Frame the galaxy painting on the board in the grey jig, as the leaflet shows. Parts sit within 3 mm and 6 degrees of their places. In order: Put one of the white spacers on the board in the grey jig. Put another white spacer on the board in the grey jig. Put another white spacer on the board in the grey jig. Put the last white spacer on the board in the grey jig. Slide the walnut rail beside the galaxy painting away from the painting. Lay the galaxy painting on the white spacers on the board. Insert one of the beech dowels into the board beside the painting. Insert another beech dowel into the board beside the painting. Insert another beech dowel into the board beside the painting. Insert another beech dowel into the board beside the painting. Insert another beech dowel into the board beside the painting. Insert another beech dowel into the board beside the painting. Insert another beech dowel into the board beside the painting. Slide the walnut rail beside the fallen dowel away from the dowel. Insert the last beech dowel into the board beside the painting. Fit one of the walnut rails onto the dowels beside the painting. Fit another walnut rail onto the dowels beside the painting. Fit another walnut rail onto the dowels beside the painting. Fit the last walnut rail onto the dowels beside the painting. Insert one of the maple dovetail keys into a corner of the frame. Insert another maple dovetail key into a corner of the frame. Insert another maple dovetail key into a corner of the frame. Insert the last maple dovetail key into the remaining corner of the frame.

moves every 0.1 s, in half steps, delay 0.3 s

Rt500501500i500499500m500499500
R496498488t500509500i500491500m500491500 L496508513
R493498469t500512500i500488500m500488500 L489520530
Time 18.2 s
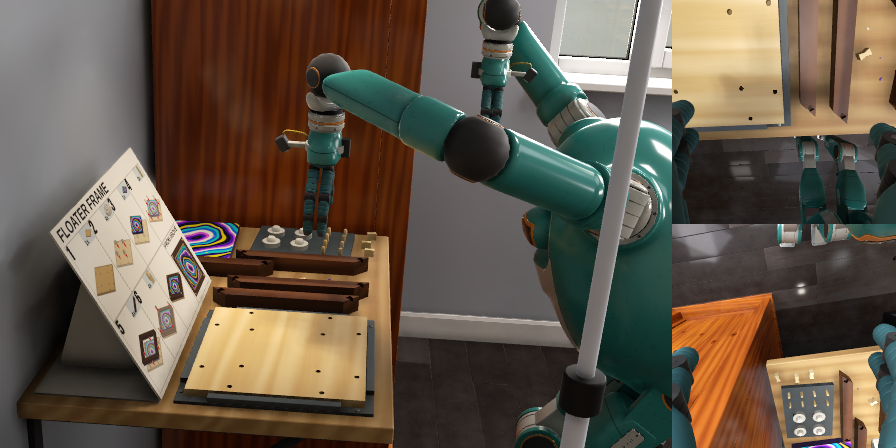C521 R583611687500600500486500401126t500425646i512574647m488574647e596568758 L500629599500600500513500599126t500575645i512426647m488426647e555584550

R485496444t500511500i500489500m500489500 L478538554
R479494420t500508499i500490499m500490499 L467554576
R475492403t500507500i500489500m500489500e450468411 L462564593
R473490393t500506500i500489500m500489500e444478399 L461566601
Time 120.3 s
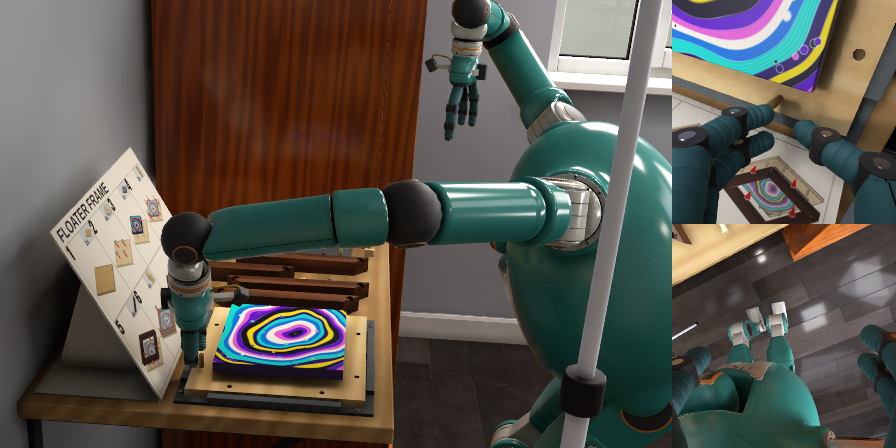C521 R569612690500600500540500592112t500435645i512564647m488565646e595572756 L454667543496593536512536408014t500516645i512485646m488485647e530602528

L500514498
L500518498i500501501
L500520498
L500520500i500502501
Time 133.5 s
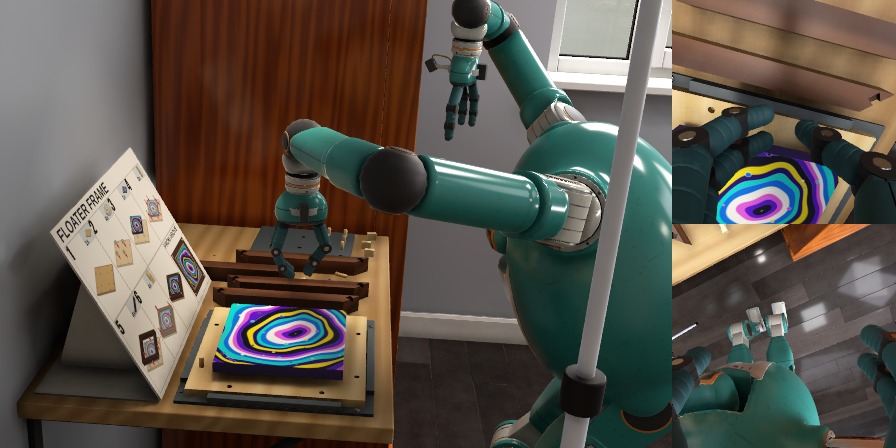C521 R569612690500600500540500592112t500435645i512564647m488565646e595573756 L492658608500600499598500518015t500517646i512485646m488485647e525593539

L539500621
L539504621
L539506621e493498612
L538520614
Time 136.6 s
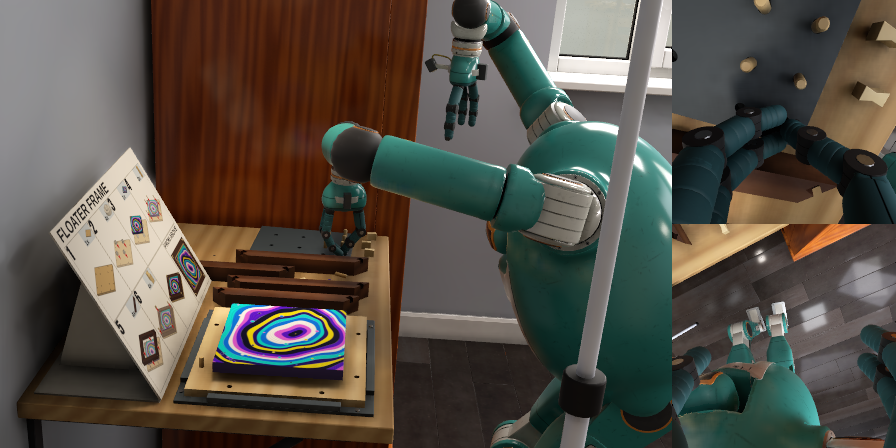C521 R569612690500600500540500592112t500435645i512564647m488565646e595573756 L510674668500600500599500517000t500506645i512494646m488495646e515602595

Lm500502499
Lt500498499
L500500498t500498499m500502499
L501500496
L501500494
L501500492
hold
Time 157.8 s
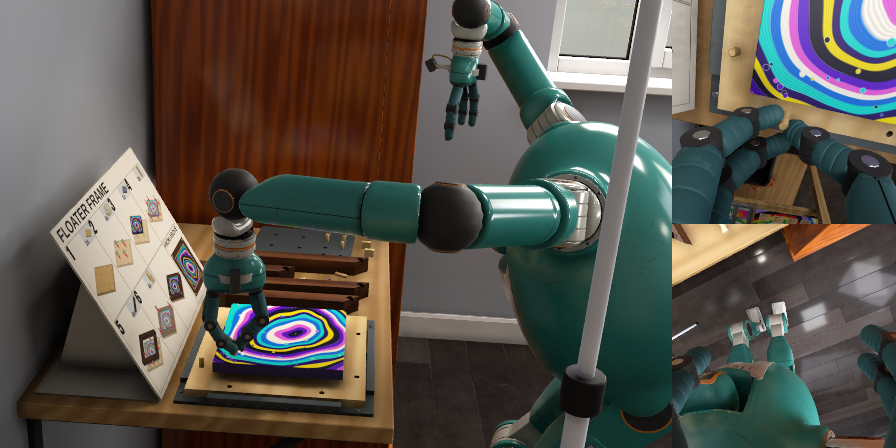C521 R569612690500600500540500592112t500435645i512564647m488565646e595573756 L470661536501600500599499516000t500508645i512492647m488498645e542598517

L500500500500498502500
hold
L500500502500500500500
hold
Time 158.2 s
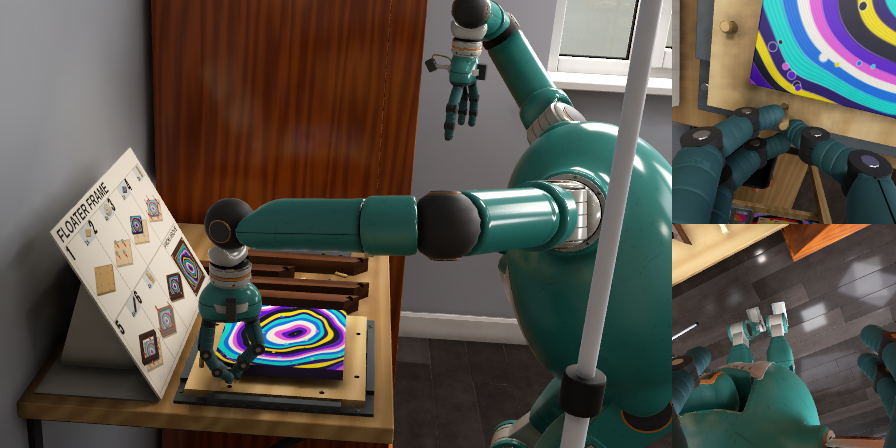C521 R569612690500600500540500592112t500435645i512564647m488565646e595573756 L470669533500600500599500517000t500508645i512492647m488498645e541600517

L500502502505500507500
L500504502508500515500
L502504500506500511500
L502504500
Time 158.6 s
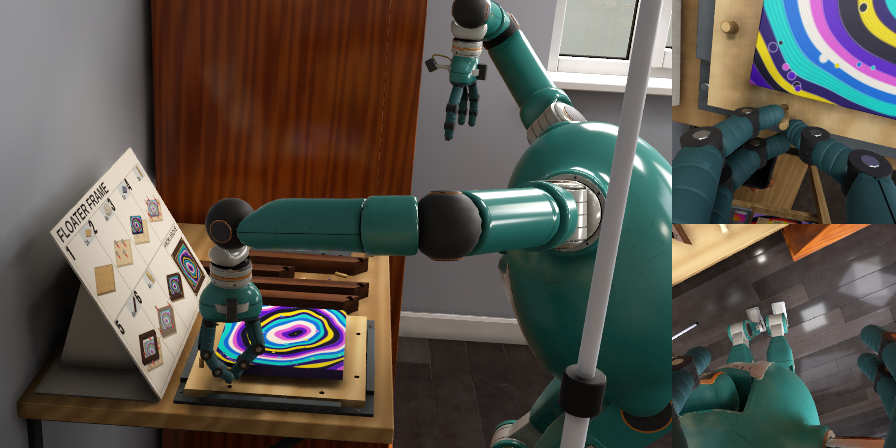C521 R569612690500600500540500592112t500435645i512564647m488565646e595573756 L470669533500600500598500517000t500508645i512492647m488498645e542600516

L500506500
L498508500
L500506500
L500506500
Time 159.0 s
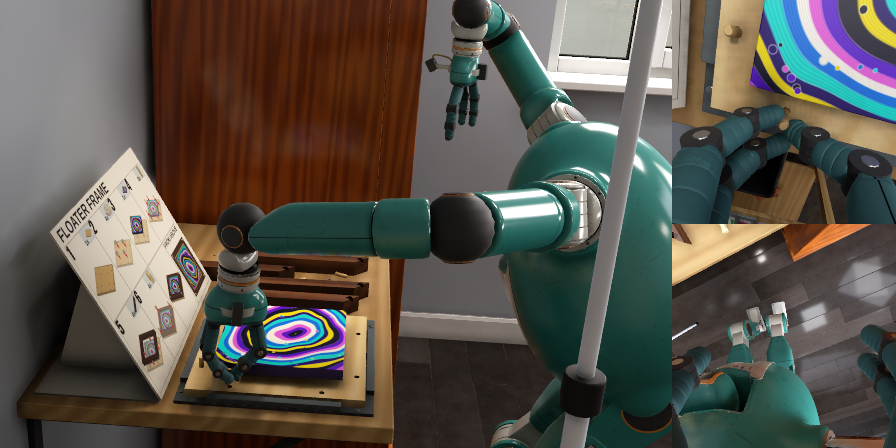C521 R569612690500600500540500592112t500435645i512564647m488565646e595573756 L470670534493600504598506517000t500508645i512492647m488498645e545600514

hold
L500502500
hold
hold
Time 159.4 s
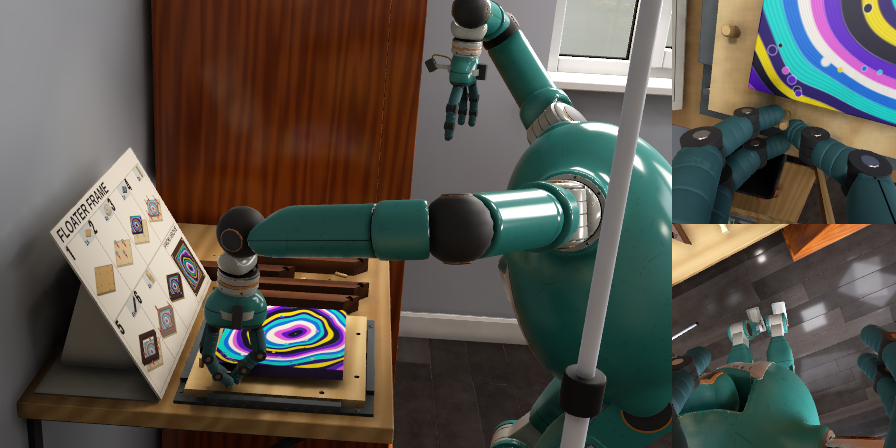C521 R569612690500600500540500592112t500435645i512564647m488565646e595573756 L470671534493600504598506517000t500508645i512492647m488498645e545600514

Lt500497499i500505498m500501499
Lt500500499i500501500m500501500
Lt500502500i500498500m500498500
Lt500503500i500497500m500497500
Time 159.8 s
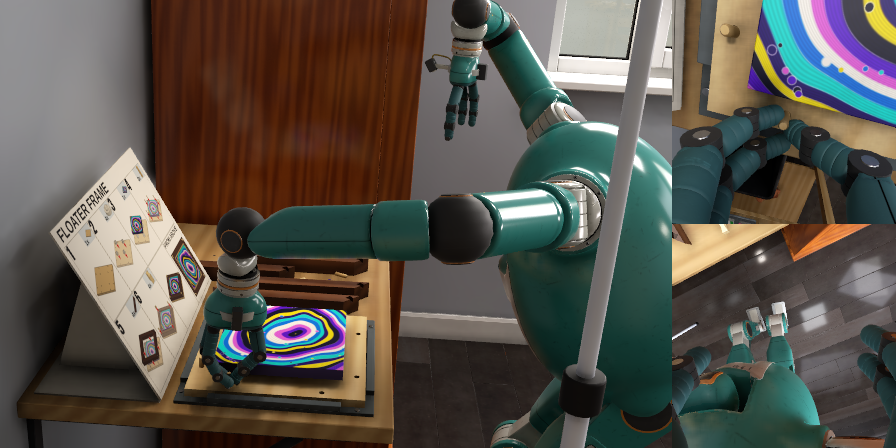C521 R569612690500600500540500592112t500435645i512564647m488565646e595573756 L470671534493600504598506517000t500508645i512492647m488498645e545600514

Lt500504500i500496499m500495500
Lt500506500i500494500m500490501
Lt500504500i500496499m500491501
Li500497500m500492501
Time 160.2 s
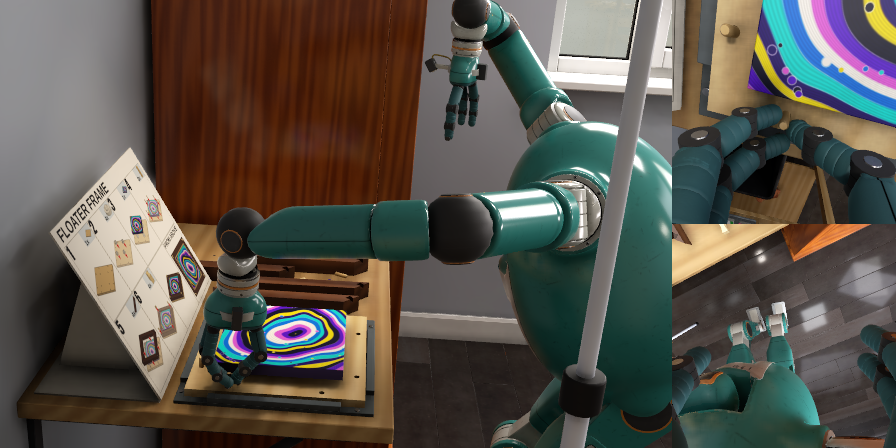C521 R569612690500600500540500592112t500435645i512564647m488565646e595573756 L470671534493600504598506518000t500510645i512490647m488498645e545600514

Li500499500
Lm500497501
L500496500
L500488500
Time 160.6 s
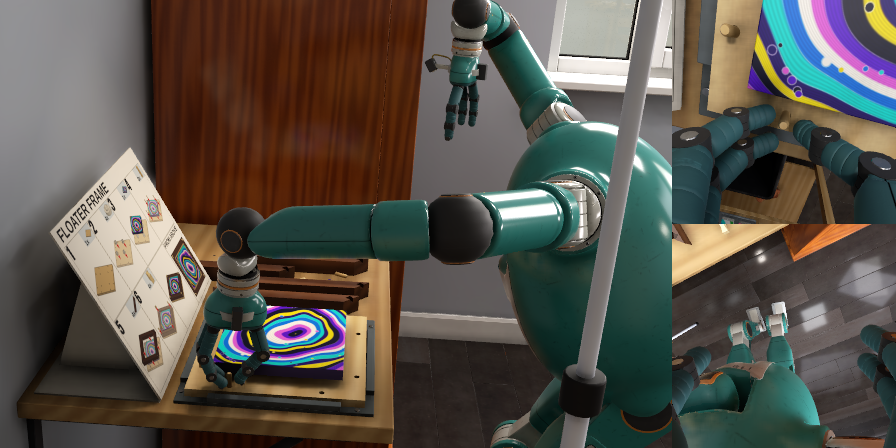C521 R569612690500600500540500592112t500435645i512564647m488565646e595573756 L470671534493600504598506518011t500516645i512486647m488489646e545600514

L502480500499500506500
L508478499495502517500
L516484498492504526500
L520492497492504528500
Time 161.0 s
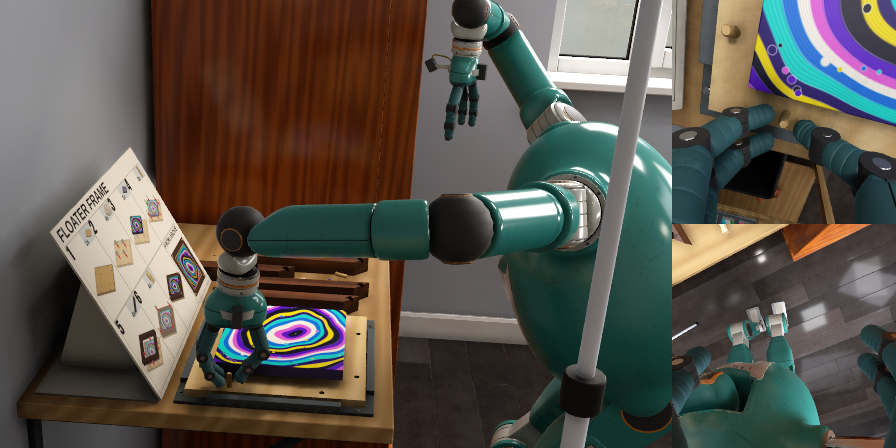C521 R569612690500600500540500592112t500435645i512564647m488565646e595573756 L470670534493600504598506517013t500516645i512485647m488485647e545600514

L520500497492502528500
L518502497492502528500
L514504498495504521500
L506508501
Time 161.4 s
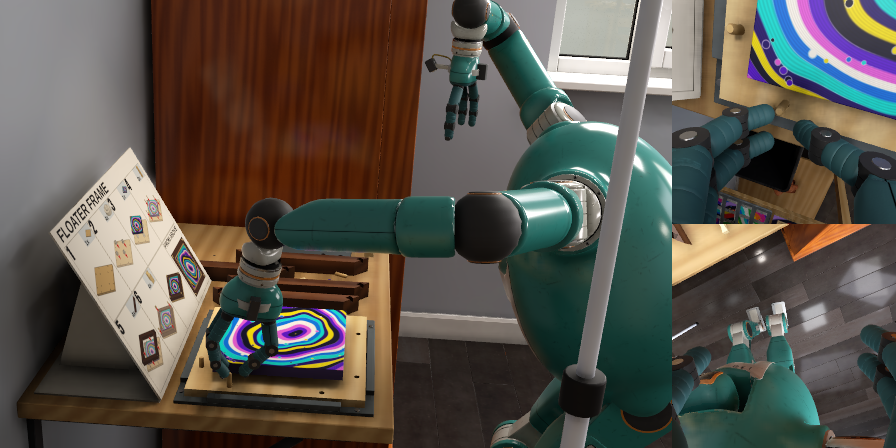C521 R569612690500600500540500592112t500435645i512564647m488565646e595573756 L472667533477597499596523515013t500516645i512485647m488485647e554597509

L502512500
L502512500
L502512500
L502512500
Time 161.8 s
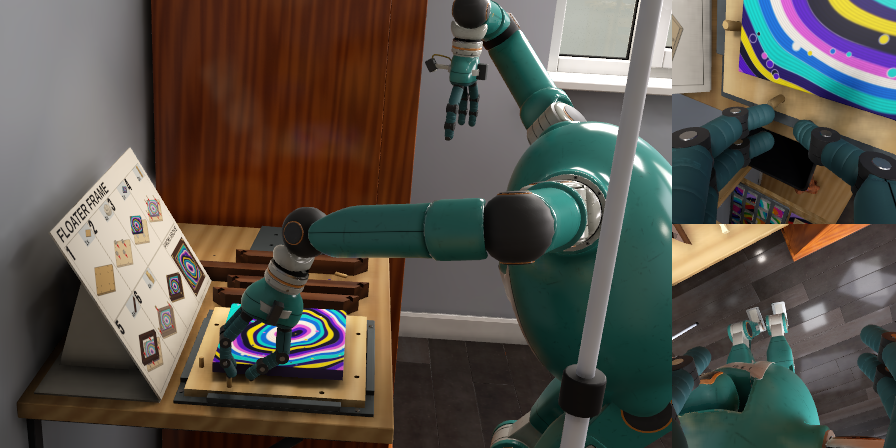C521 R569612690500600500540500592112t500435645i512564647m488565646e595573756 L475668533463593495592537512013t500516645i512485647m488485647e562596505

L502518502
L502522500i500501500
L500522500i500502500
L496522499i500503500
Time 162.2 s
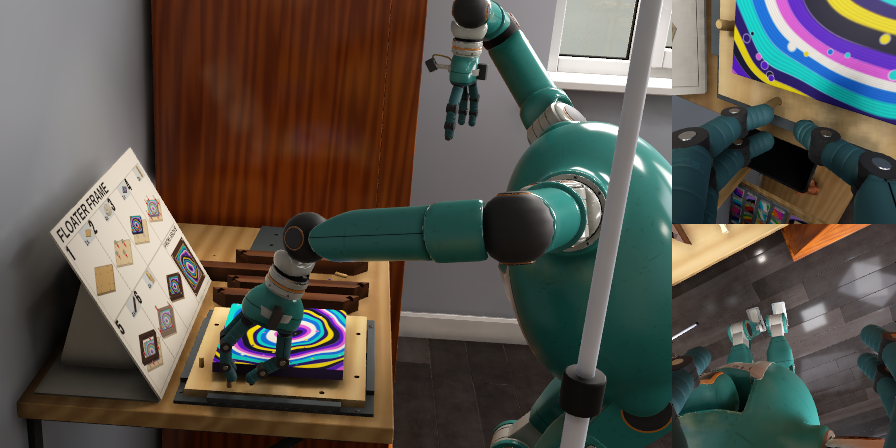C521 R569612690500600500540500592112t500435645i512564647m488565646e595573756 L475669533463593495592538512014t500516645i512484647m488485647e562596505

L494522499
L494522499i500503501
L498524500
L506524501
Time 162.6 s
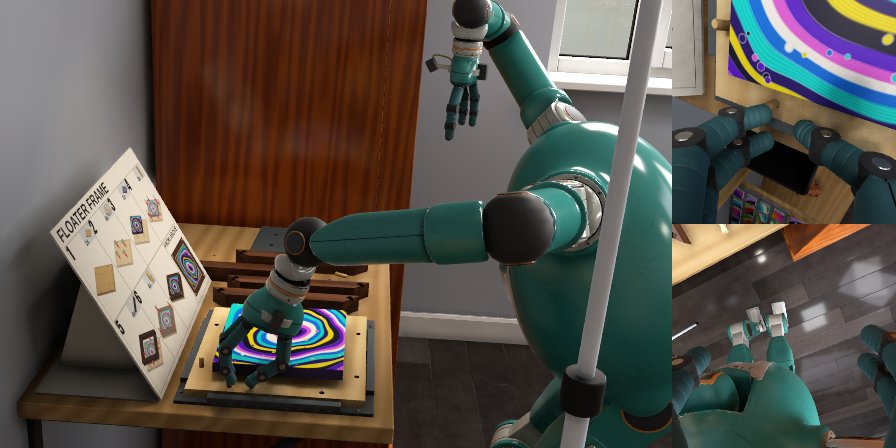C521 R569612690500600500540500592112t500435645i512564647m488565646e595573756 L474671533461592496591539512014t500516645i512483646m488485647e561596505

L512526500i500501503
L514524502i500502503
hold
L500524500
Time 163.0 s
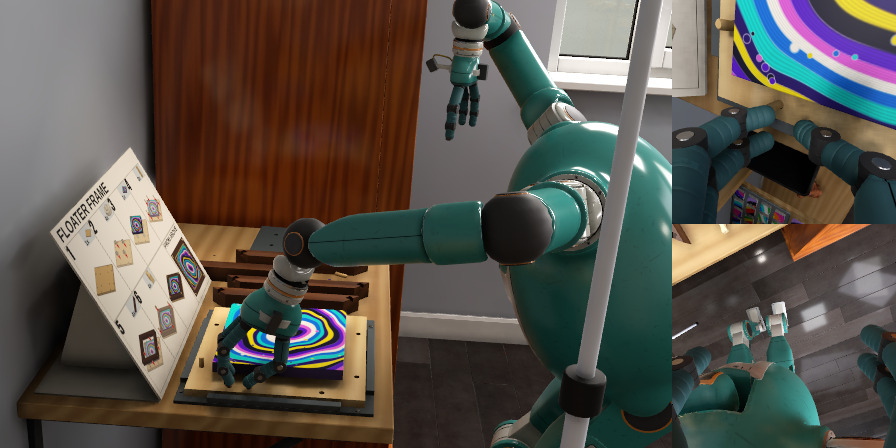C521 R569612690500600500540500592112t500435645i512564647m488565646e595573756 L474671533461592496591539512013t500516645i512485645m488485647e561596505

L494524499i500507501
Li500507500
Li500506501
hold
